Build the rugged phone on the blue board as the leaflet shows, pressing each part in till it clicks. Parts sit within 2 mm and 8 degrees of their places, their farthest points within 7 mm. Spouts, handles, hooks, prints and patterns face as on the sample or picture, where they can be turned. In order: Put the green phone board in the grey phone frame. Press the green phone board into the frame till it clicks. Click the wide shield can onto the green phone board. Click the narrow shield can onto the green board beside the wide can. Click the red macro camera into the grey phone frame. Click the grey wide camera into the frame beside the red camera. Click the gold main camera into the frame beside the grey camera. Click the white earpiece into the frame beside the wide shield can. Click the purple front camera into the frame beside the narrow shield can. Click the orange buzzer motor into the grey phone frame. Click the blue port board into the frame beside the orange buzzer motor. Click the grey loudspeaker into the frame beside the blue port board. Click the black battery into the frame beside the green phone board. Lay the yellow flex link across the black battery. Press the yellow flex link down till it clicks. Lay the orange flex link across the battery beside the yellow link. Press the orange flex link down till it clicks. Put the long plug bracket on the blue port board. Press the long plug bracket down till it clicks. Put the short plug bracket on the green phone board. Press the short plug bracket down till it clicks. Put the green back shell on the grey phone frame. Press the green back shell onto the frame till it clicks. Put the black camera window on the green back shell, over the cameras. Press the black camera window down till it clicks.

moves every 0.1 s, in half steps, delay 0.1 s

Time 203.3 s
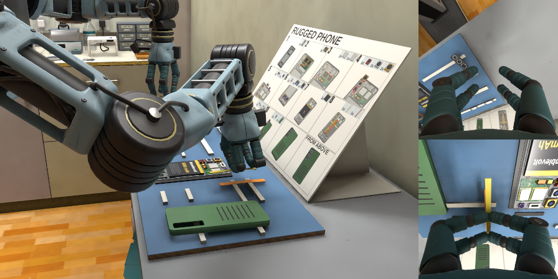C522 R511586427514599504476500597000t519493609i519507609m481506608r481493608e474544355 L466568510500600500528500596034t519525631i519475631m481475631r481525631e397515544

R393502567
R394506563500502500500
R404510560
R420512546
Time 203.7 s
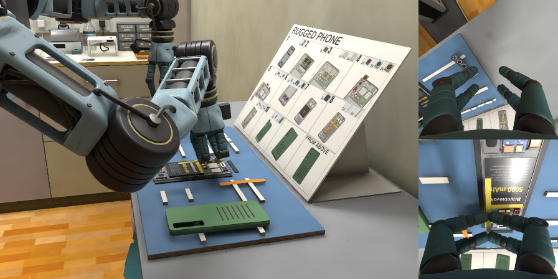C522 R495587438514599503476500597000t519493609i519507609m481506608r481493608e471548362 L466568510500600500528500596034t519525631i519475631m481475631r481525631e398515544

R443512534
R467508519
hold
hold
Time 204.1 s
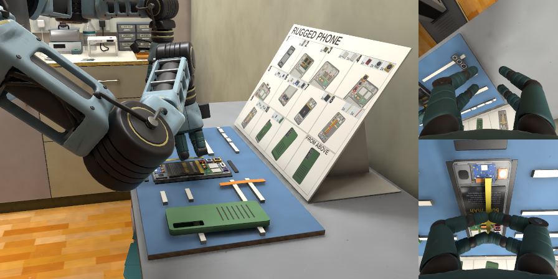C522 R488589442514599503477500597000t519493609i519507609m481506608r481493608e470549366 L466568510500600500528500596034t519525631i519475631m481475631r481525631e398516544

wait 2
R501502498
R503504499
R504506499500498500500
R504508499
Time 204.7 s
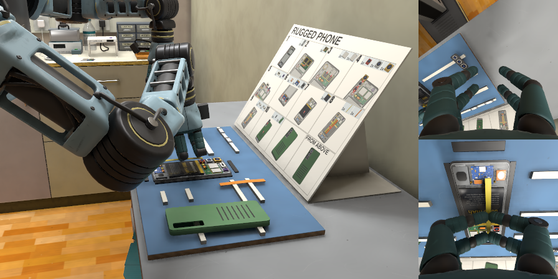C522 R488589442514599503477500597000t519493609i519507609m481506608r481493608e470550366 L466568510500600500528500596034t519525631i519475631m481475631r481525631e398516544

R504510499
R503512499
R501512498
R499508497
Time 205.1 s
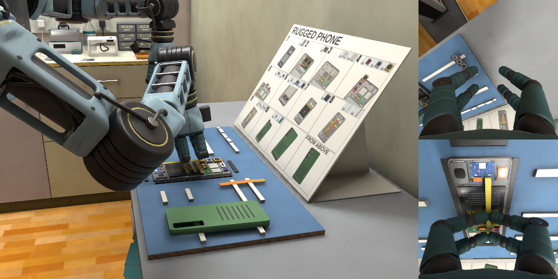C522 R488591443514599503476500597000t519493609i519507609m481506608r481493608e469550366 L466568510500600500528500596034t519525631i519475631m481475631r481525631e398516544

hold
R499502497i500497499
Rt500501500i500499500m500499500r500501500
R499500497t500499500i500501500m500501500r500499500
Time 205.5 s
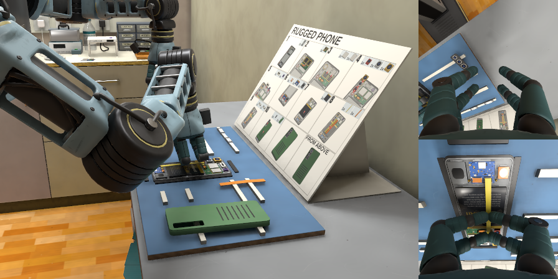C522 R488592443514599503476500597000t519494609i519508610m481506608r481493608e469550366 L466568510500600500528500596034t519525631i519475631m481475631r481525631e398516544

Rt500496500i500503500m500503500r500497500
Rt500494500i500505500m500506500r500495500
hold
Ri500503499
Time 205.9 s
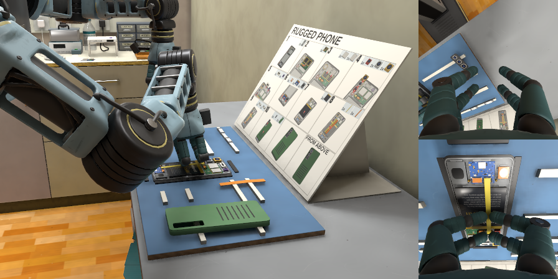C522 R488592443514599503476500597005t519489609i519511610m481510609r481490609e469550366 L466568510500600500528500596034t519525631i519475631m481475631r481525631e398516544

hold
hold
R499496497
R499492497t500494500i500506500m500506500r500494500
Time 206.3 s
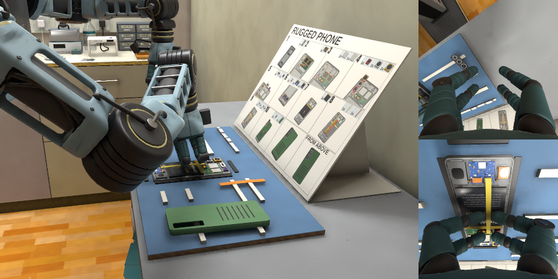C522 R488592443514599503476500597009t519487609i519513609m481512609r481488609e469550366 L466568510500600500528500596034t519525631i519475631m481475631r481525631e398516544

R500484494499500502500t500493500i500507500m500508500r500492500
R501478490497500503500t500495500i500505500m500505500r500494500
R502472480496500505500t500491501i500509501m500510501r500490501
R505468472494500506500t500495500i500506500m500506500r500494500
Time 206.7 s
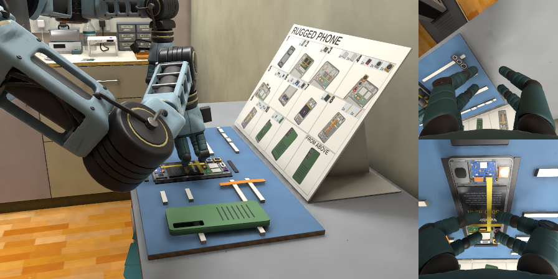C522 R489590442513599503476500597021t519481609i519518609m481518609r481482609e470550366 L466568510500600500528500596034t519525631i519475631m481475631r481525631e398516544

R507474464491500508500t500487507i500514507m500514507r500487507
R508484461491500508500t500497501i500503501m500503501r500497501
R506494460491500510500t500488509i500514511m500514511r500486511
R506498462491500510500t500486514i500514515m500514515r500486515
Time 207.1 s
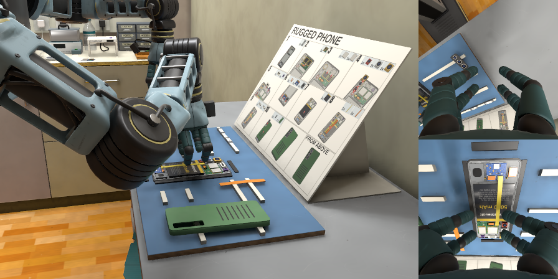C522 R490586437509600499476503597041t519471613i519528613m481528613r481472613e471548363 L466568510500600500528500596034t519525631i519475631m481475631r481525631e398516544

R506500468
R503500476494502505500
hold
Rt500500501
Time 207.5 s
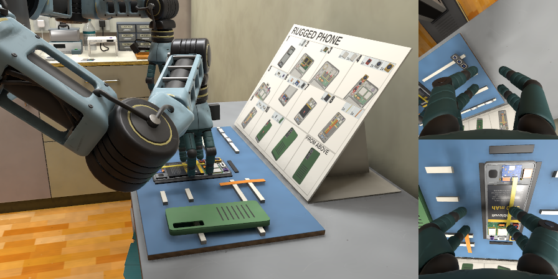C522 R491586432505600495476506597069t519457627i519542627m481542628r481458627e472547362 L466568510500600500528500596034t519525631i519475631m481475631r481525631e398515544

R499500496
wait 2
R499502497
hold
R498504499
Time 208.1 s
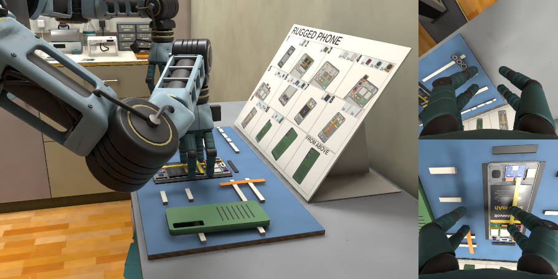C522 R491587432505600494476507597069t519457628i519542628m481543628r481458628e472548362 L466568510500600500528500596034t519525631i519475631m481475631r481525631e398515544

R498504499
hold
R499502497
hold
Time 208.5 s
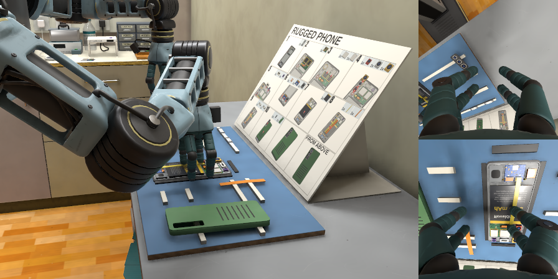C522 R491587432505600494476507597069t519457628i519542628m481543628r481458628e471548362 L466568510500600500528500596034t519525631i519475631m481475631r481525631e398515544

hold
R499500497500498500500
R499500497500496500500
hold
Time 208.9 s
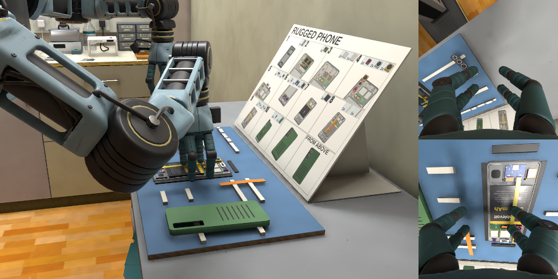C522 R491588432505600494476507597069t519457628i519542628m481543628r481458628e471548362 L466568510500600500528500596034t519525631i519475631m481475631r481525631e398515544

hold
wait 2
Ri500500501
R499500497500502500500
hold
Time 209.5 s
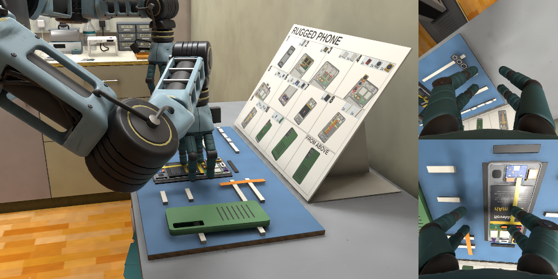C522 R491588432505600494475507596069t519457628i519543628m481543628r481458628e471548362 L466568510500600500528500596034t519525631i519475631m481475631r481525631e398515544

R499500497
hold
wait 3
R497502497501500498500
R497504497501500496500
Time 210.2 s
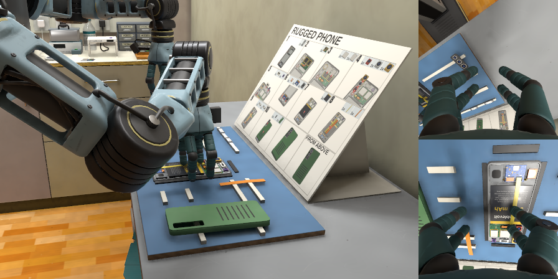C522 R491587432504600494475506597069t519457628i519542629m481543628r481458628e471548362 L466568510500600500528500596034t519525631i519475631m481475631r481525631e398516544

R497506497500500494500
R499508497499500496500
R499512497
R499516497
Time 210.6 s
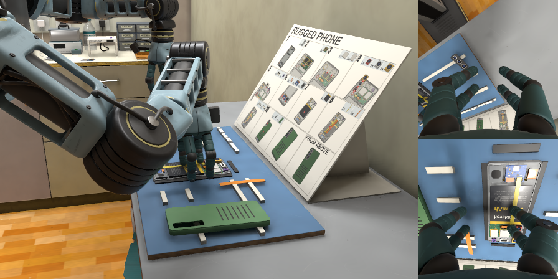C522 R491588432506600495476506597069t519457628i519542628m481543628r481458628e471548361 L466568510500600500528500596034t519525631i519475631m481475631r481525631e398515544

hold
Ri500501500
Ri500501501
hold
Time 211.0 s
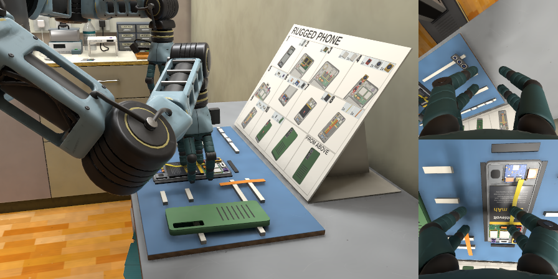C522 R491588432505600496476505597068t519457628i519542627m481543628r481458628e471548361 L466568510500600500528500596034t519525631i519475631m481475631r481525631e398516544

L499498497
Ri500502502
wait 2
R499504496
R499496496i500502503
R499488496i500502503
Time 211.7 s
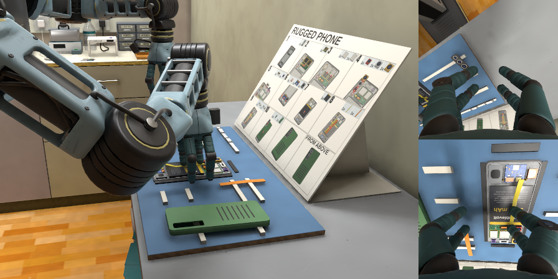C522 R491588432505600496476505597068t519457628i519542627m481543628r481458628e471548361 L466568510500600500528500596034t519525631i519475631m481475631r481525631e398516544

R499482497
R499480497
R501476498t500503496i500495493m500495493r500505493
R514474494501500496500t500515484i500485483m500485484r500515484
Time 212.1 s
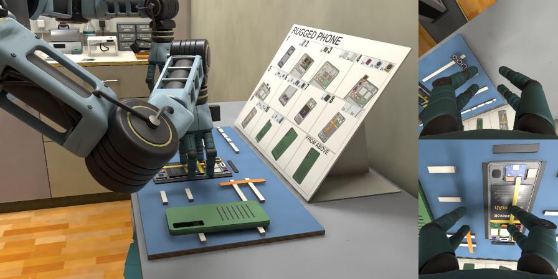C522 R491586432506600495476507597070t519457628i519544630m481542628r481458628e472547361 L466568510500600500528500596034t519525631i519475631m481475631r481525631e397516544

R530474491504500495500i500485484
R555480486506500494500t500511488i500489487m500490488r500510488
R573488481507500492500t500508493i500492491m500492493r500508493
R589496478509500490500t500508496i500493495m500492496r500508496
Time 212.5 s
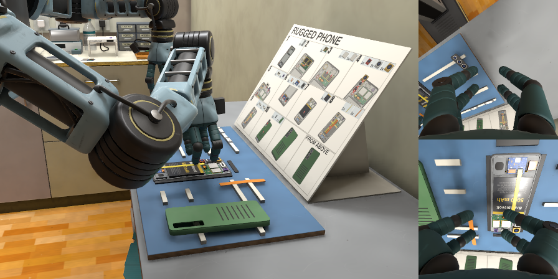C522 R496582431509600497476505597038t519473612i519528613m481527612r481473612e474545360 L466568510500600500528500596034t519525631i519475631m481475631r481525631e397515544

R593502477510500488500t500509498i500492497m500491498r500509498
R593510477511500487500t500506500i500491499r500506499
R589518478511500487500t500505500i500494499m500494499r500505499
R571522481t500505500i500495500m500495500r500505500
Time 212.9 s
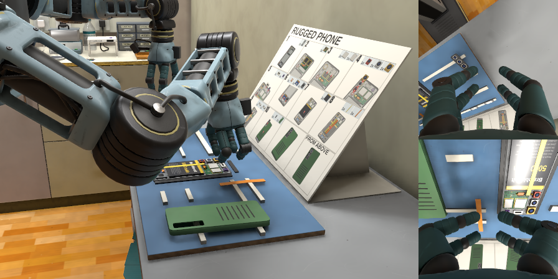C522 R511583428514599501476502597019t519483609i519518609m481518609r481482609e475542357 L466568510500600500528500596034t519525631i519475631m481475631r481525631e397515544

R553522485507500492500t500501500i500499500m500499500r500501500
R528516490t500502498i500496498m500497498r500503498
Rt500501500i500497500m500497500r500503500
R503502497t500502499i500498499m500497499r500503499
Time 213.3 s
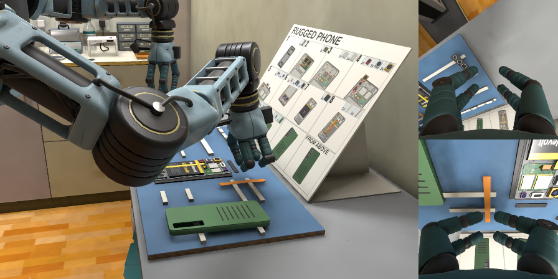C522 R519586426518598504476500597014t519485609i519515609m481515609r481484609e475542356 L466568510500600500528500596034t519525631i519475631m481475631r481525631e397515544

Rt500502499i500498498m500497498r500503498
Rt500500501i500500501m500500501r500500501
Rt500500501i500500501m500500501r500500501
R499502497
R496510499
R496520499
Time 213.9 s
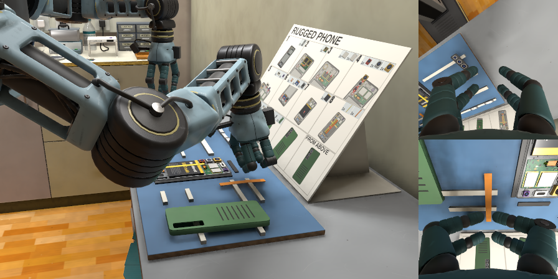C522 R520586426518598505476500597010t519487609i519513609m481513609r481487609e475542355 L466568510500600500528500596034t519525631i519475631m481475631r481525631e397515544

R496528499
R496532499
R498528499
R498522499
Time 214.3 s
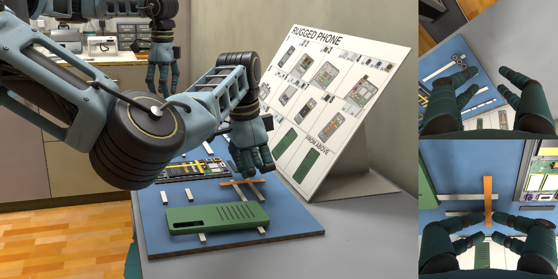C522 R520590426518598505476500597010t519487609i519513609m481513609r481487609e474543355 L466568510500600500528500596034t519525631i519475631m481475631r481525631e397515544

R499514497
R499508497
R499504497
hold
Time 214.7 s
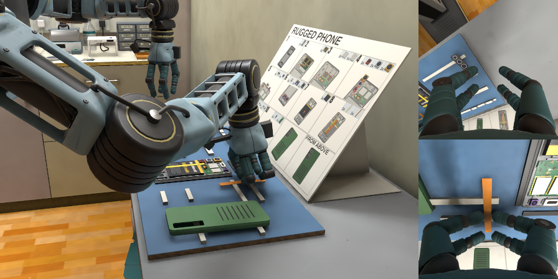C522 R520593426518598505476500597010t519487609i519513609m481513609r481487609e474544356 L466568510500600500528500596034t519525631i519475631m481475631r481525631e397515544

hold
Rt500505500i500495500m500495500r500505500
hold
Rt500505500i500495500m500495500r500505500
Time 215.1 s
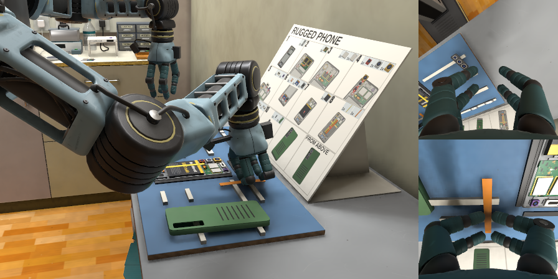C522 R520594426518598505476500597005t519490609i519511609m481511609r481489609e473544356 L466568510500600500528500596034t519525631i519475631m481475631r481525631e397515544

Rt500505500i500495500m500495500r500505500
Rt500501500i500499500m500499500r500501500
Rt500502498i500497497m500498498r500501498
Rt500502497i500496496m500498497r500502497
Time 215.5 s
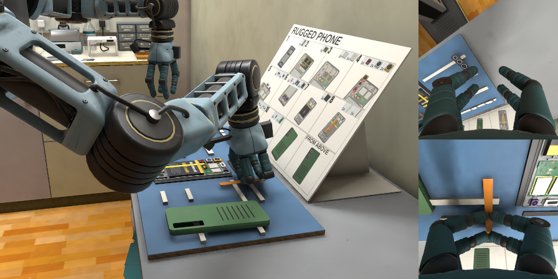C522 R520593426518598505476500597001t519492610i519509610m481507609r481493609e474544356 L466568510500600500528500596034t519525631i519475631m481475631r481525631e397515544

Rt500503498i500495497m500497498r500503498
hold
hold
R499488497
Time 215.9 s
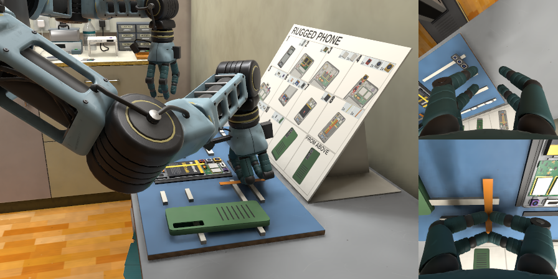C522 R520593426518598505476500597001t519492609i519509609m481506608r481493608e474544356 L466568510500600500528500596034t519525631i519475631m481475631r481525631e397515544

R497476497
R494462498
R487454502
R472460510
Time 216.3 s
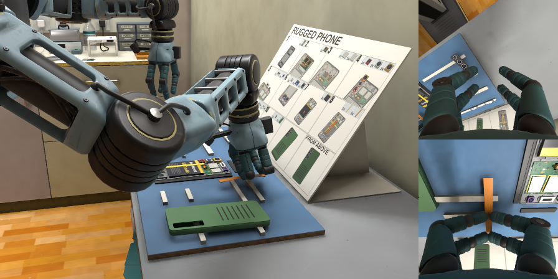C522 R519589426518598505476500597001t519492609i519509610m481506608r481493608e474543355 L466568510500600500528500596034t519525631i519475631m481475631r481525631e397515544

R452472518
R430486528
R411494535
R402498538
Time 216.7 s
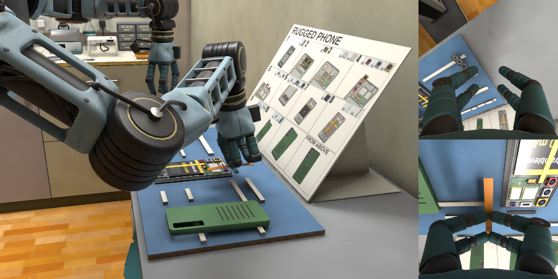C522 R512586429519598505476500597001t519492609i519509610m481506608r481493608e474544356 L466568510500600500528500596034t519525631i519475631m481475631r481525631e397515544

R399502540
R402506538500502500500
R409510536
R426512527
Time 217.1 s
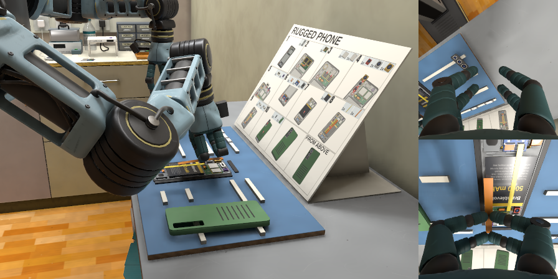C522 R497586436519598505476500597001t519492609i519509610m481506608r481493608e472547359 L466568510500600500528500596034t519525631i519475631m481475631r481525631e397515544

R448512519
R470508509499500502500
hold
hold
